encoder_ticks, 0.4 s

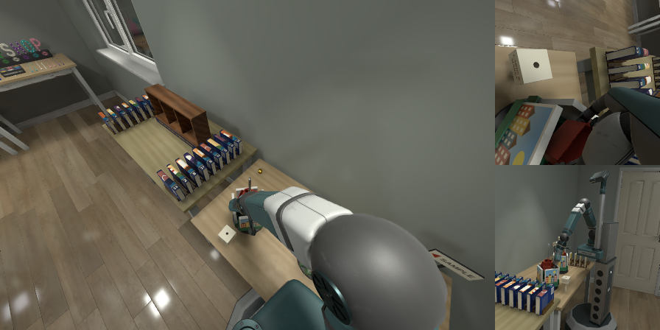R joints -81 28 118 4 -57, 160 497 196, 51 2 -86, -55 78 -31, 39, tips 16 10 124, 15 82 126, 6 44 63. Torso joints 646. Base. Head 55 50. Camera -16 235 873, 37 52 -77, 81 -58 0
1129,2367,3396,2094,1405,39,16,10,124,15,82,126,6,44,63,646,0,0,2048,2668,2621

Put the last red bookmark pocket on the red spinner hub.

1130,2360,3399,2097,1403,45,16,5,124,15,87,126,6,44,63,646,0,0,2048,2668,2621
